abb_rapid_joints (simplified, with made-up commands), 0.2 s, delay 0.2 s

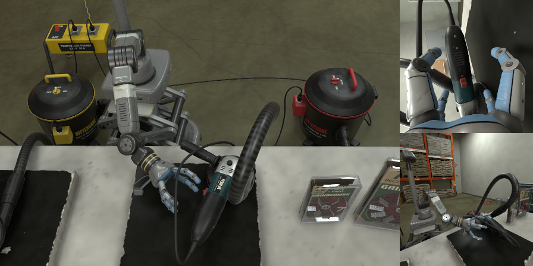R joints 73 56 70 109 43 103, 352 -583 855, 82 -51 -26, 26 74 -62, 112, tips 0 -63 123, 63 0 123, 0 62 123, -62 0 123. Torso joints 49. Camera 540 -1074 1803, -15 60 -78, 98 18 -6
MoveAbsJ [73.2,55.6,70.0,108.8,42.6,102.6], v10, fine, tool0;
g_MoveTo 112.1;
Set_thumb [0.0,-63.0,123.0];
Set_index [62.9,0.0,123.2];
Set_middle [0.0,62.5,123.3];
Set_ring [-62.2,0.0,123.2];
Set_torso [48.8];

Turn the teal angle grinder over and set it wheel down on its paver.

MoveAbsJ [77.0,49.0,82.9,111.3,47.8,95.6], v300, fine, tool0;
g_MoveTo 112.3;
Set_thumb [0.0,-62.8,122.8];
Set_index [62.6,0.0,122.8];
Set_middle [0.0,63.1,123.0];
Set_ring [-63.1,0.0,123.1];
